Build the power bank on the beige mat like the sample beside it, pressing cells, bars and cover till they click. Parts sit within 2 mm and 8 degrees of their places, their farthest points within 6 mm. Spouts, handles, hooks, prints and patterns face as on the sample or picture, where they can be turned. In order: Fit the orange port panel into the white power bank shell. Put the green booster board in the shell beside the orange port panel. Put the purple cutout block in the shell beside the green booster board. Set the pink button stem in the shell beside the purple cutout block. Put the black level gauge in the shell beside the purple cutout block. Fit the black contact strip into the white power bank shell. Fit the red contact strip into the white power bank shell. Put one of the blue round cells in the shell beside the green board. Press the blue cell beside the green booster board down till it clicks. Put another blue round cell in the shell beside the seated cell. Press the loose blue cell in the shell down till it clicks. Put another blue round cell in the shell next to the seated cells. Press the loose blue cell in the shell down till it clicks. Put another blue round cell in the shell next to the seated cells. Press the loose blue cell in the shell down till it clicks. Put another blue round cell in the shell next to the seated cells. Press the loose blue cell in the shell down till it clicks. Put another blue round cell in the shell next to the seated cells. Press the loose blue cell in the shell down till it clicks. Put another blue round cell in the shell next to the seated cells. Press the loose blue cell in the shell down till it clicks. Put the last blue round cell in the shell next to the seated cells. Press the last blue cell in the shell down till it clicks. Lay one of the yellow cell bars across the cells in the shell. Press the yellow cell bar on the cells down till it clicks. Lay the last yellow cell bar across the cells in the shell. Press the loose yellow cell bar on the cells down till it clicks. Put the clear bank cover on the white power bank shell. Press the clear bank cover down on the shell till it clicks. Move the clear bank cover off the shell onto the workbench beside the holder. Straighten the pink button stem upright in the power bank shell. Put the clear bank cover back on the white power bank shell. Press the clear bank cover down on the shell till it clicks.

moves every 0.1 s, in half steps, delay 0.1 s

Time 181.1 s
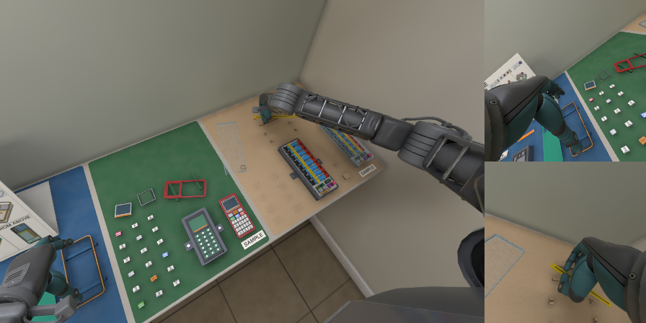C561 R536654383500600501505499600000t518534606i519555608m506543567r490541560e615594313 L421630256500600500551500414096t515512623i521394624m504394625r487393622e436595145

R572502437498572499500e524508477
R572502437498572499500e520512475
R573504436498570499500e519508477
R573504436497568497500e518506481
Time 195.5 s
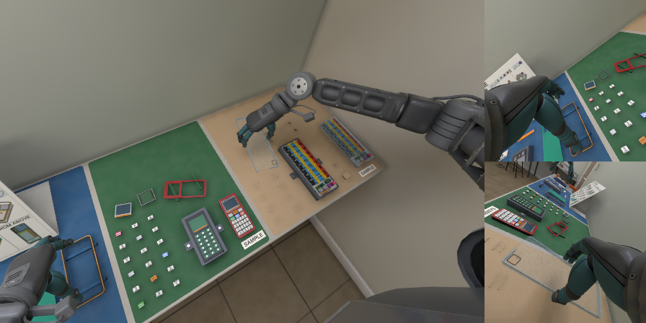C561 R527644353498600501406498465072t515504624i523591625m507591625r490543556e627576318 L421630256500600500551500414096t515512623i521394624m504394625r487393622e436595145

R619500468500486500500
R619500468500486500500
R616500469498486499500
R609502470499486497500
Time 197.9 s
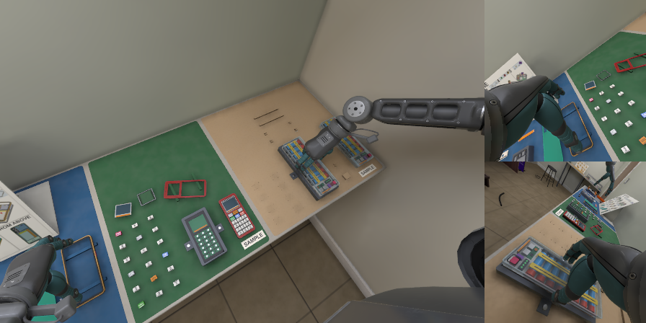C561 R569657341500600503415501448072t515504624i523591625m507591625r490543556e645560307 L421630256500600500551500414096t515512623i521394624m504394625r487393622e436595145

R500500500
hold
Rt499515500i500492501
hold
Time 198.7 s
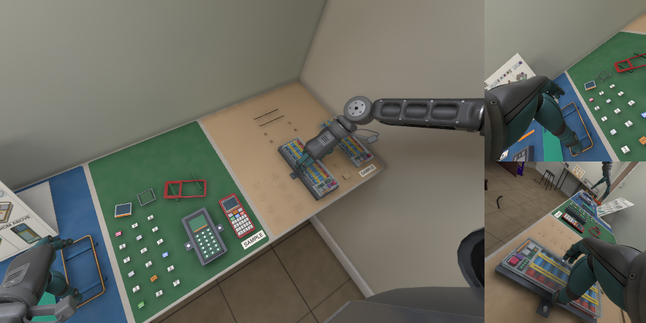C561 R569657341497600501415499448072t514504624i524591626m507591625r490543556e645560307 L421630256500600500551500414096t515512623i521394624m504394625r487393622e436595145

R500504500502500501500t501516499m499493499
hold
hold
hold
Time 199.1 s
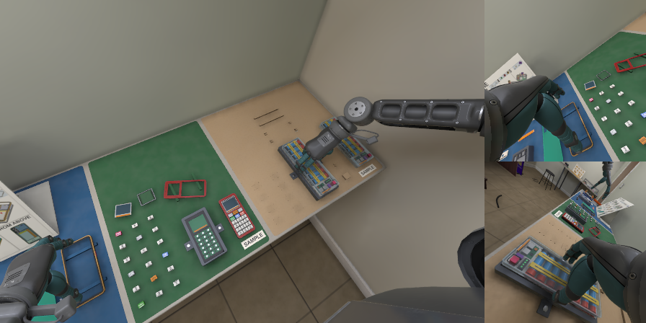C561 R569658341497600502415499448072t514505624i524591626m506591625r490543556e645560307 L421630256500600500551500414096t515512623i521394624m504394625r487393622e436595145

Rt501511500i500494500m500494500
Rt500504500i500498500m500498500
Rt500499500i500501500m500501500
Rt500497500i500503500m500503500
Rt500496500i500504500m500505500
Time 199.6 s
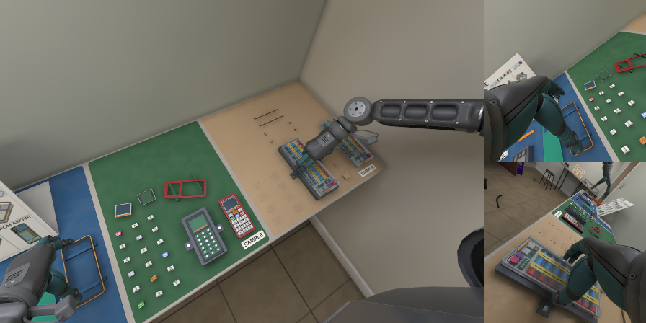C561 R569658341497600502415499448076t514502624i524593626m506593625r490543556e645560307 L421630256500600500551500414096t515512623i521394624m504394625r487393622e436595145

hold
Rt500496500i500501500m500501500r500499503
Rt500498500r500499505
Rr500499506
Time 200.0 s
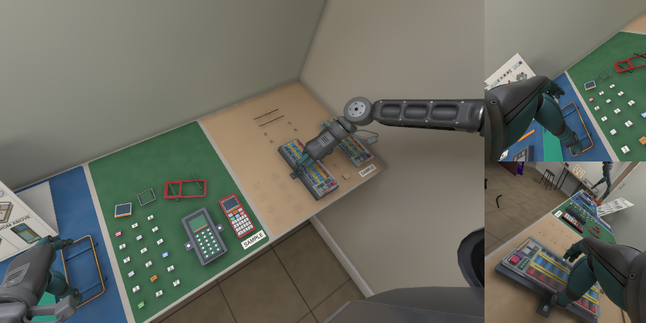C561 R569658341497600502415499448082t514498624i524595626m506596625r490542557e645560307 L421630256500600500551500414096t515512623i521394624m504394625r487393622e436595145

R500498500t501500500r500499506
R500492500r500499505
R498482499499500497500
R496478499498500495500r500499502
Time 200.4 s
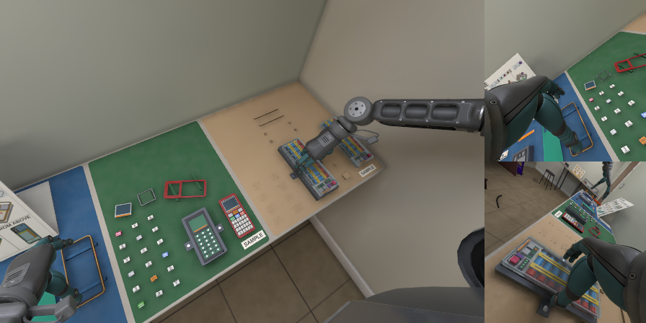C561 R569657341497600502415499448082t515498624i524595626m506596625r490541565e645559307 L421630256500600500551500414096t515512623i521394624m504394625r487393622e436595145

R497484501497500497500
hold
hold
hold
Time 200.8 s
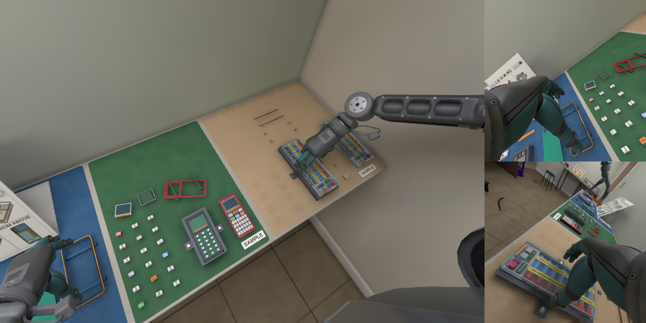C561 R569654341499600500415500448082t515498624i524595626m506596625r490540566e645559307 L421630256500600500551500414096t515512623i521394624m504394625r487393622e436595145

Rt500514500i500489500m500488500
hold
Ri500489500m500488500
Rt500505500i500499500m500498500
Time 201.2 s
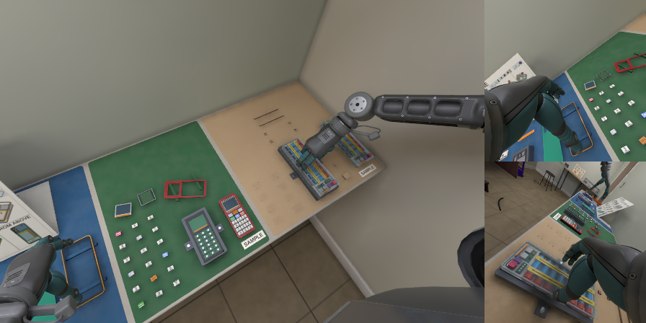C561 R569654341499600500415500448058t515511624i524584626m506584625r490540566e645559307 L421630256500600500551500414096t515512623i521394624m504394625r487393622e436595145

R498498499t501517498i499492499m500492498r500501498
Rt500506500i499496500m500496499r500500499
R500500500t501518497i499488499m500489498r500500498
Rt499491501i500502500m500503501r500500501
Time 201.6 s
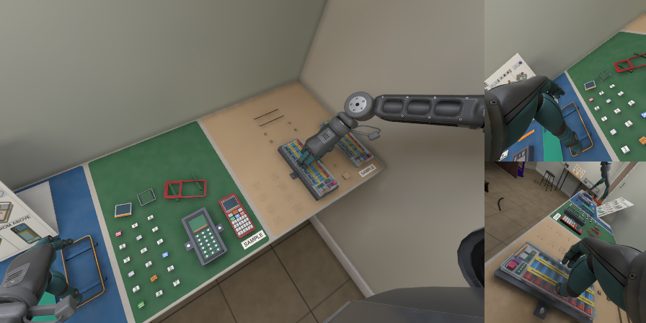C561 R569654341499600501415500448040t516522623i523577625m506577624r490540565e645559307 L421630256500600500551500414096t515512623i521394624m504394625r487393622e436595145

Ri501504500m500504501
Rr500500502
R500502500
hold
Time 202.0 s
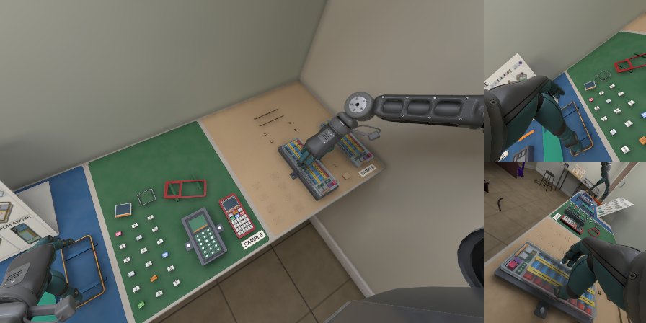C561 R569654341499600501415500448053t515513624i524581625m506581625r490540566e645559307 L421630256500600500551500414096t515512623i521394624m504394625r487393622e436595145

R500506500
R500512500
R500520500
R501528498
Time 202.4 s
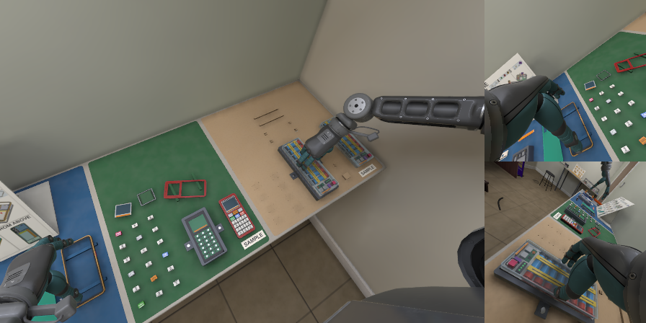C561 R568655341499600500415500448054t515513624i524581625m506581625r490540566e645560307 L421630256500600500551500414096t515512623i521394624m504394625r487393622e436595145

R501534496i499500500
R501532496
Rm500501501
hold
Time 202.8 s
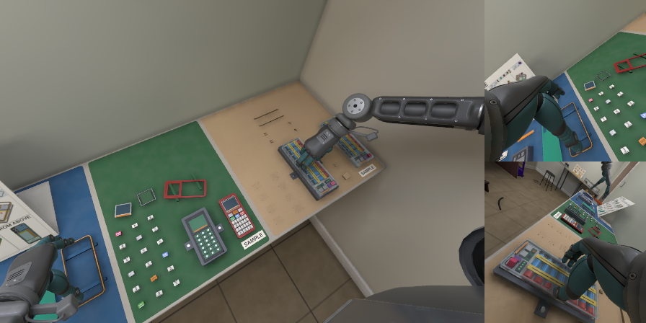C561 R568656341500600500415500448054t517512624i525582625m507581624r490540566e645561307 L421630256500600500551500414096t515512623i521394624m504394625r487393622e436595145

Rt497500501i498500501
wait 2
Ri497499501
Rt496500500m500501501
hold
R501528496t496496500i497503500m500505501
R501504496t495496500m500506501
